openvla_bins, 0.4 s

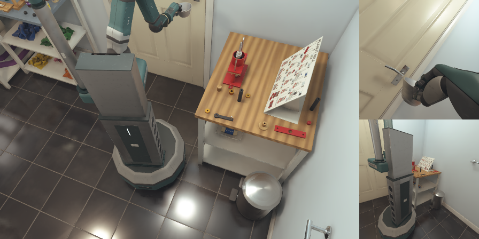R -9 -631 1620, 37 -14 92, 46 -83 -31, 0, tips 13 40 123, 23 52 125, 7 52 125. Base. Camera 2125, -6 -51 -86

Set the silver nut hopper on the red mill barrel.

184 159 103 130 147 158 0 128 127 128 128 128 128 128 128 128 128 128 128
